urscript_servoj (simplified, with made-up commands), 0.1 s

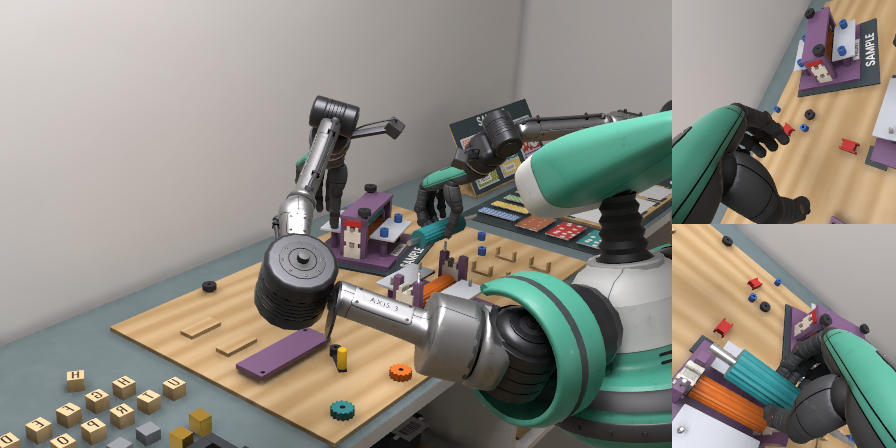R joints 147 38 -104 112 91 -70 62, 519 -37 995, 0 0 -100, 97 24 0, 27, tips 16 25 124, 21 68 125, 4 68 125, -12 67 121, -27 64 109. L joints 129 51 -81 97 93 -79 23, 581 161 1048, 0 -1 -100, -90 43 0, 60, tips 15 -10 124, 21 -84 126, 4 -85 125, -13 -84 121, -28 -86 109. Torso joints 123. Base. Camera -527 974 1566, 75 -56 -37, -59 -81 2
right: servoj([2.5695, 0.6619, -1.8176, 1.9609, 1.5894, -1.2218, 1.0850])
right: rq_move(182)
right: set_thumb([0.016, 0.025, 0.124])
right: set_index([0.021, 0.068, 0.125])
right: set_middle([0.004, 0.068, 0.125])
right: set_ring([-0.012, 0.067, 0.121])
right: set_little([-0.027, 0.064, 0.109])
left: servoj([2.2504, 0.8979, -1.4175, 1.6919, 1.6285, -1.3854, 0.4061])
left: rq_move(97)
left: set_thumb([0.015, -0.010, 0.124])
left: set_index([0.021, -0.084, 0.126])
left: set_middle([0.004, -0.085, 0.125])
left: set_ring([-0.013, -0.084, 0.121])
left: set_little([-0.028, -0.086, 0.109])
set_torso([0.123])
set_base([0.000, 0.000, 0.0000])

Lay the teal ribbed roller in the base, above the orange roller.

right: servoj([2.5318, 0.6281, -1.8423, 2.0001, 1.5243, -1.1848, 1.1713])
right: rq_move(221)
right: set_thumb([0.016, 0.052, 0.114])
right: set_index([0.021, 0.051, 0.120])
right: set_middle([0.004, 0.059, 0.123])
right: set_ring([-0.012, 0.064, 0.121])
left: servoj([2.2470, 0.8982, -1.4194, 1.6937, 1.6269, -1.3820, 0.4075])
left: set_index([0.021, -0.083, 0.126])
left: set_middle([0.003, -0.084, 0.125])
left: set_ring([-0.013, -0.083, 0.122])
set_torso([0.124])
set_base([0.000, 0.000, -0.0001])
